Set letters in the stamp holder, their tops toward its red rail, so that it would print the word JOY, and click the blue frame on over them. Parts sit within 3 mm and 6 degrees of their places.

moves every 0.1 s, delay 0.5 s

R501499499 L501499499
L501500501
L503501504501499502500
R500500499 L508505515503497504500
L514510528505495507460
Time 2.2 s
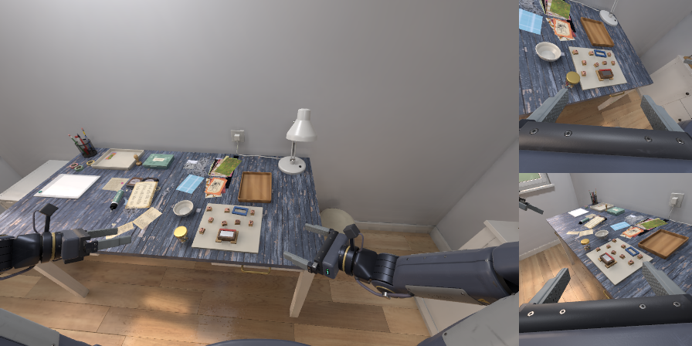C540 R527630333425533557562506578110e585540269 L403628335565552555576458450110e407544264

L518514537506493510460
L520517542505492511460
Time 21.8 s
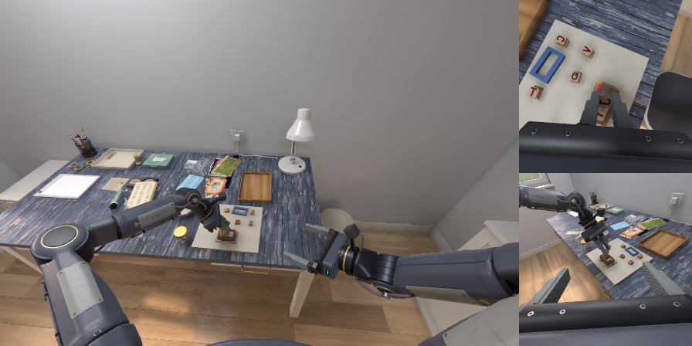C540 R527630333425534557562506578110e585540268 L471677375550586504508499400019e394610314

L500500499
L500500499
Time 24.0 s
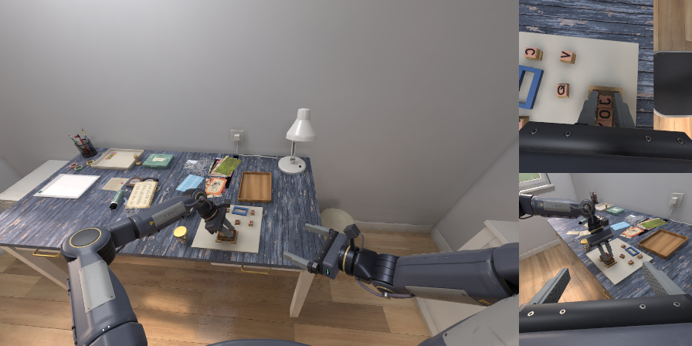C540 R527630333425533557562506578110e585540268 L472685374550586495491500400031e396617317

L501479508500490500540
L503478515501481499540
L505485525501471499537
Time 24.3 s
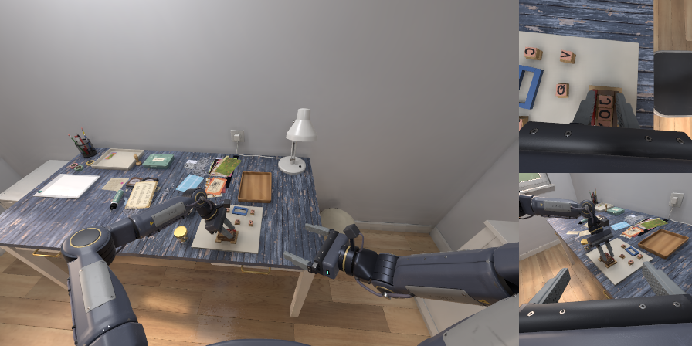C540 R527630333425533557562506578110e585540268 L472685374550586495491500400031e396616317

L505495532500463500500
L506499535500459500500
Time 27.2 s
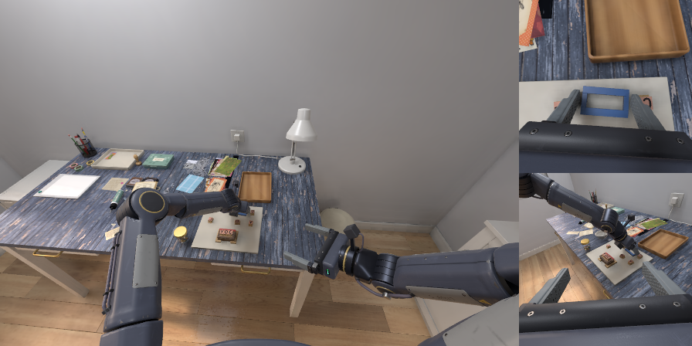C540 R527630333425533557562506578110e585540268 L478692411511585551598500479076e429598332

L500499499500500500460
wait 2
L500499499500500500490
L500497499500500500490
L500490498500500500490
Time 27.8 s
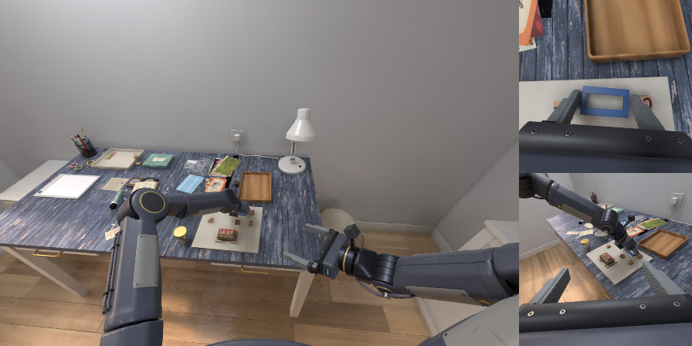C540 R527630333425533557562506578110e585540268 L478692411511585551598500479076e429598332

L497480493500499500500
L493467480501498500500e485471487
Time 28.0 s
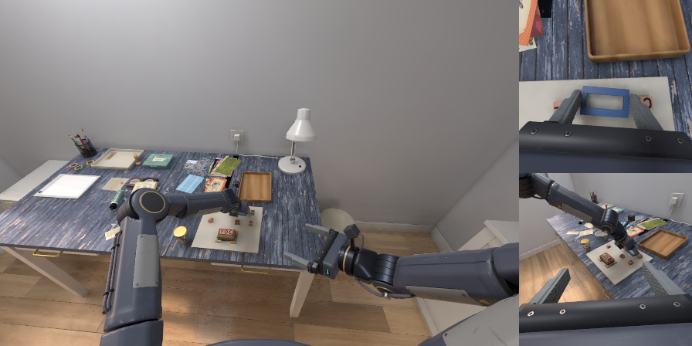C540 R527630333425533557562506578110e585540268 L478692411511585551598500479071e429598332

L488464466500497500500e482461481
L483475452500495500500e484458477
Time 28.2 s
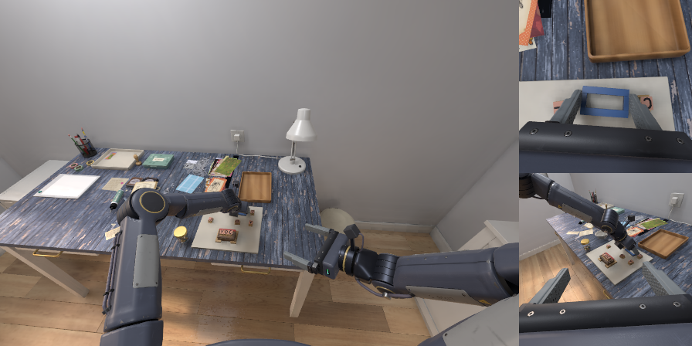C540 R527630333425533557562506578110e585540268 L478692411511585551598500479070e429597332

L481491444500494500500e486466478
L481503444499494500500e485479482
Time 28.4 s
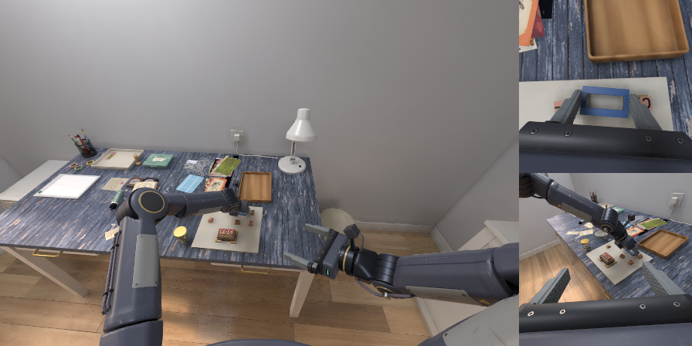C540 R527630333425533557562506578110e585540268 L478690410511585551598500479070e428594331

L484509452499495500500
L490509468
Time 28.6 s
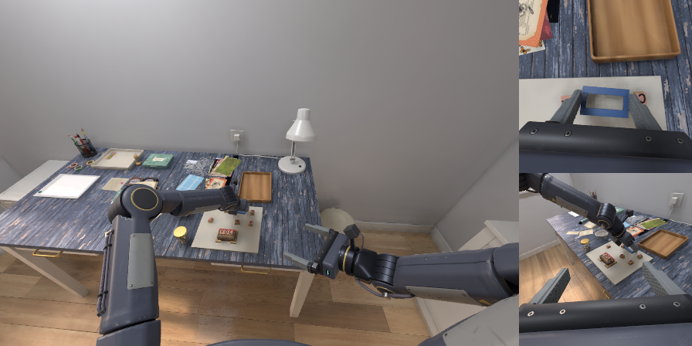C540 R527630333425533557562506579110e585540268 L476682405510585552598500481070e424585326

L495506484500498500500
L498503494
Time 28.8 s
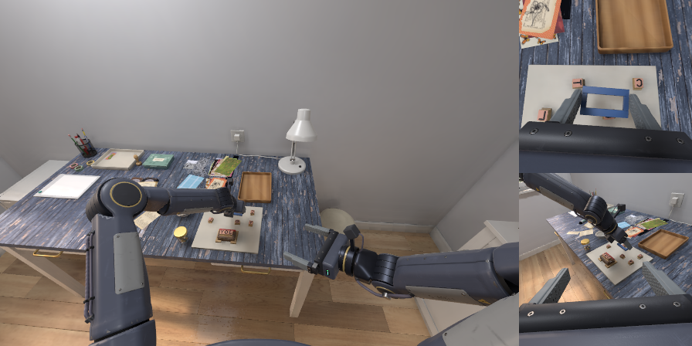C540 R527631333425533557562506579110e585540268 L472678394508585553599500485070e421577321

hold
hold
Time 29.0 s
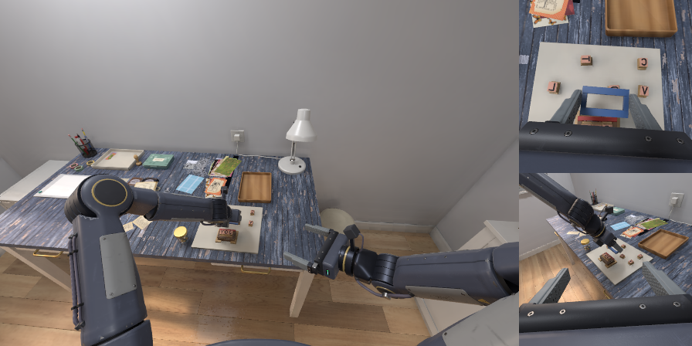C540 R527631333425533557562506578110e585540268 L468679383506585552599500489070e418575319

L500499499
L500500499
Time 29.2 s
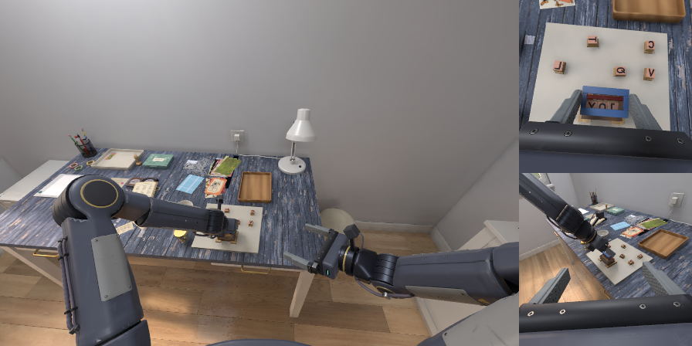C540 R527630333425533557562506578110e585540268 L466681378505585553600500490070e416575318

L499502499
L499504499
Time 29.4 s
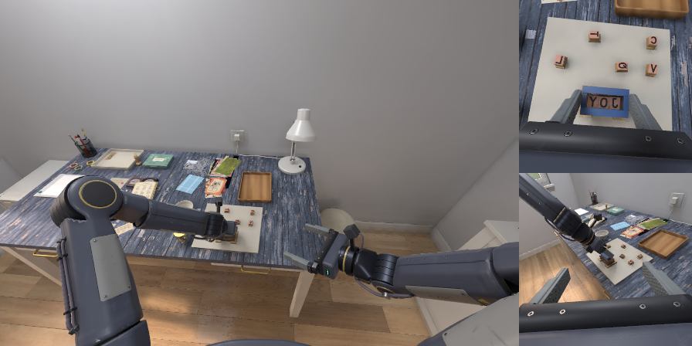C540 R527630333425533557562506578110e585540268 L466681377505585552600500491070e416575318

L500504499
L500504499
L500504499
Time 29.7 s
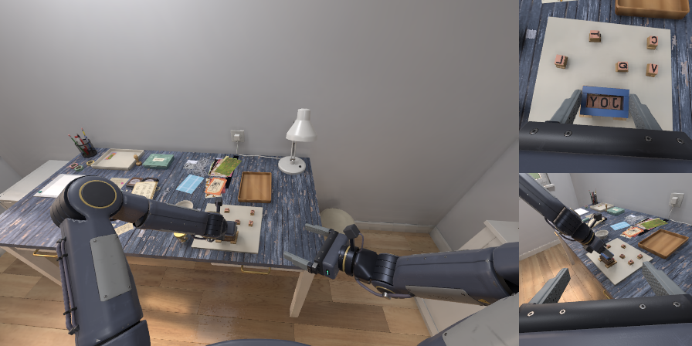C540 R527630333425533557562506578110e585540268 L466681377505585552600500491070e416575318

L500504499
L500504499
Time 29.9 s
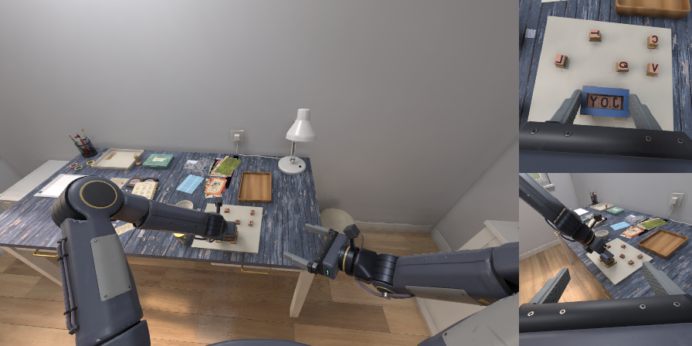C540 R527630333425533557562506578110e585540268 L466682377505585552600500491070e416576318

L499503499
hold
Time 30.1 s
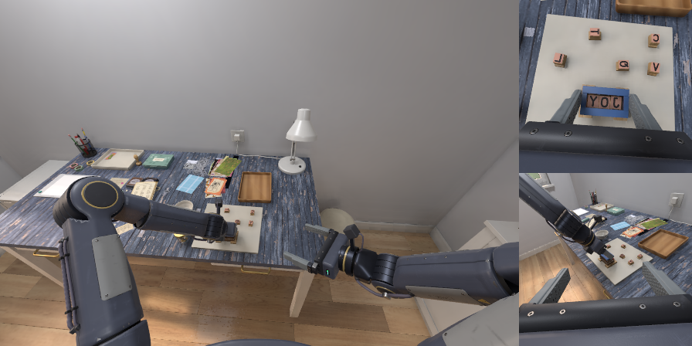C540 R527630333425533557562506578110e585540268 L466683377505585552600500491070e416577319

L500500499
hold
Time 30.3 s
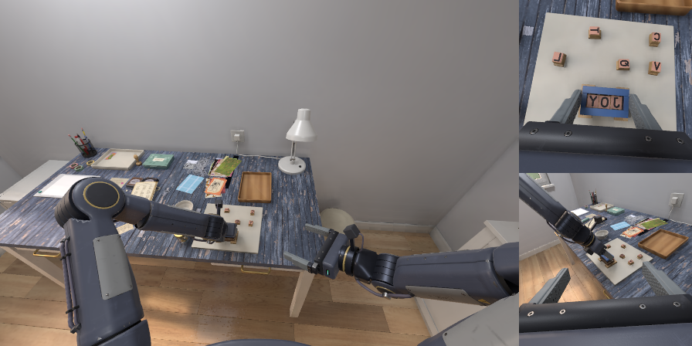C540 R527630333425533557562506578110e585540268 L466684377505585552600500491070e416578319

hold
L500502499
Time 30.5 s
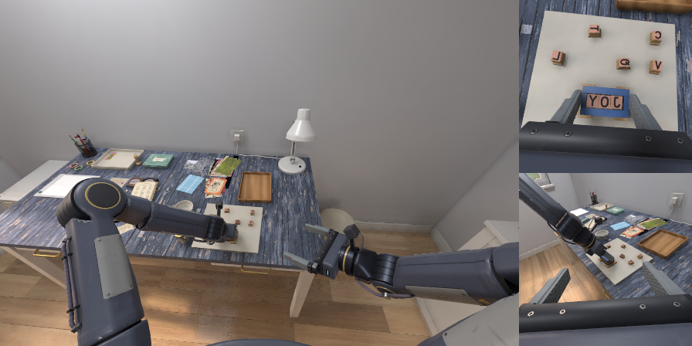C540 R527630333425533557562506578110e585540268 L466685377505585552600500491070e416579320

L500504499
L500506499
L500508499
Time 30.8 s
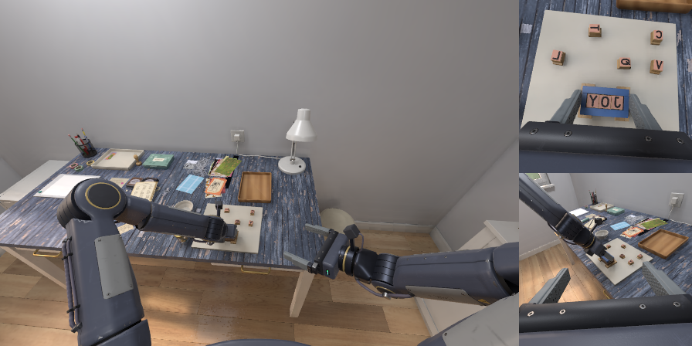C540 R527630333425533557562506578110e585540268 L466685377505585552600500491070e416579320

L500509499
L500509499
hold
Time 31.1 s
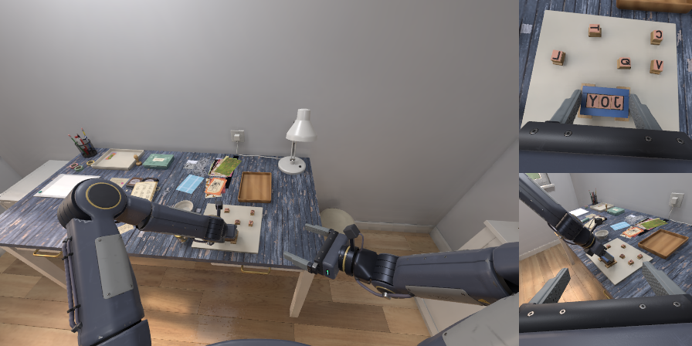C540 R527631333425533557562506578110e585540269 L466686377504585553600500491070e416579320

hold
L499506499
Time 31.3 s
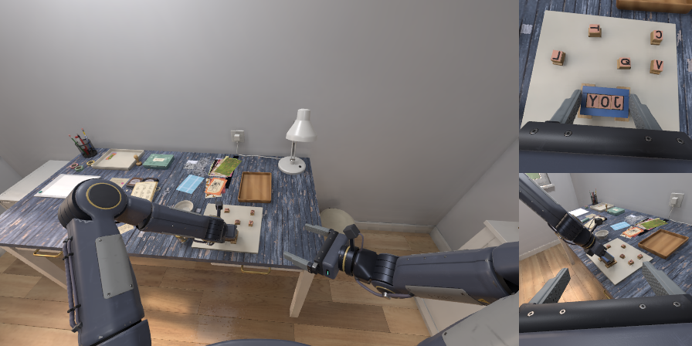C540 R527631333425533557562506578110e585541269 L466686377504585553600500491070e416579321

L499503499
L500501499
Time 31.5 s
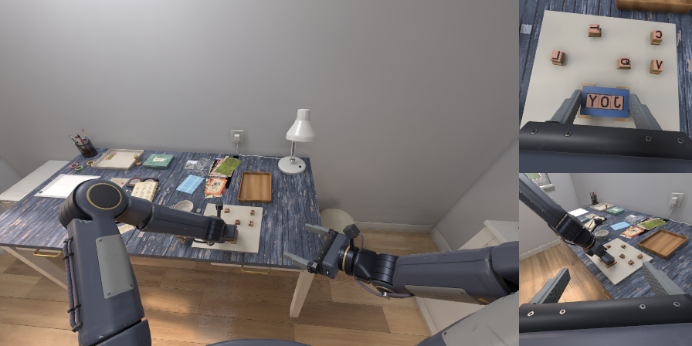C540 R527631333425533557562506578110e585541269 L466686377504584553600500491070e416580321

L500500499500500500517
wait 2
L500499499
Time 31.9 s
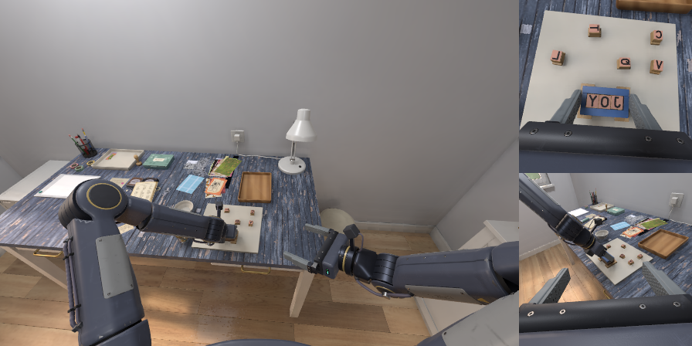C540 R527631333425533557562506578110e585540269 L466686377505585553600500491070e416579320

L500498499
L500496499
